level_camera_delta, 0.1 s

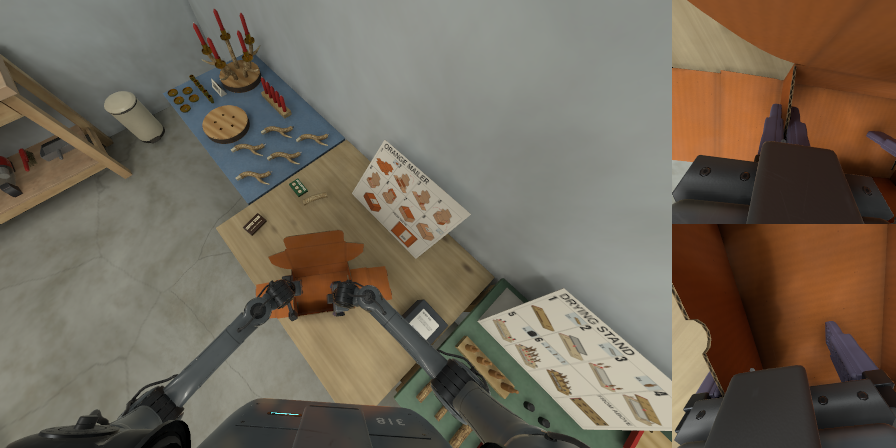R -4 949 43, -18 98 -2, -11 0 99, 92. L -167 914 95, 2 97 22, 99 -5 12, 8. Base. Camera 966, 0 93 36, 100 0 0

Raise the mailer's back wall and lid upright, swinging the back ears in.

R501508499497500500501 L502518485502501500497 B500500500
